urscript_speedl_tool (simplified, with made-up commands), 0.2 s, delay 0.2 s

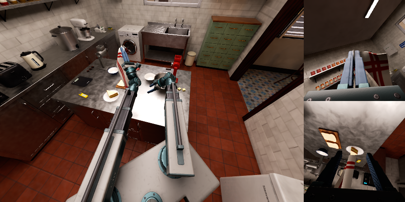R -20 631 640, -62 73 29, -27 15 -95, 60. L -196 313 692, -34 -60 72, 63 43 65, 3. Camera 891, 0 78 63, 100 0 0

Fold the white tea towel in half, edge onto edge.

right: speedl(in_tool([0.011, 0.025, -0.004, -0.01, 0.05, 0.08]), a=5)
right: rq_move(64)
left: speedl(in_tool([0.031, -0.013, 0.016, 0.10, 0.17, 0.19]), a=5)
left: rq_move(254)
